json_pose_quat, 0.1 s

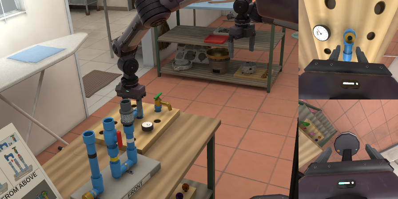R 371 -57 1014, 0 0 -100, 0 -100 0, 110. L 421 485 877, 0 0 -100, 87 50 0, 50. Base. Camera -760 1041 1588, 79 -42 -45, -51 -86 -8
{"right": {"position": [0.371, -0.057, 1.014], "rotation": [0.001, 1.000, 0.000, -0.001], "gripper": 0.110}, "left": {"position": [0.421, 0.485, 0.877], "rotation": [0.000, -0.500, -0.866, -0.001], "gripper": 0.050}, "base": [0.000, 0.000, 0.000]}

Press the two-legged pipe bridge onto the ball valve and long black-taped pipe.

{"right": {"rotation": [0.002, 1.000, 0.000, -0.001]}, "left": {"position": [0.421, 0.485, 0.860], "rotation": [0.000, -0.501, -0.865, -0.001]}}
